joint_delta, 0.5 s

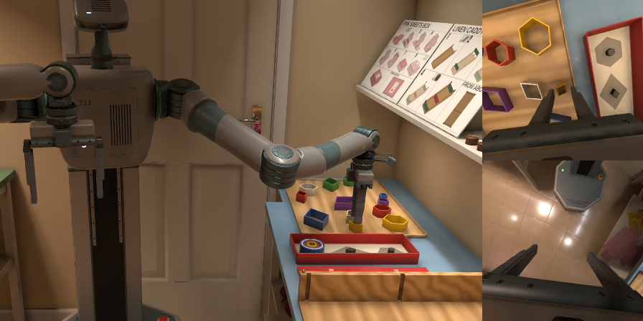R joints 105 33 -88 115 -74 94 -97, 509 -114 274, 0 0 -100, 0 100 0, 128. L joints 71 22 89 91 108 98 -42, 346 756 58, 0 0 -100, 94 -35 0, 42. Torso joints 669. Base. Camera 1620 -95 694, -90 32 -30, 32 95 4

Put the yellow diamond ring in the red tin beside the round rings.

L495504507493504493505500 B500500500
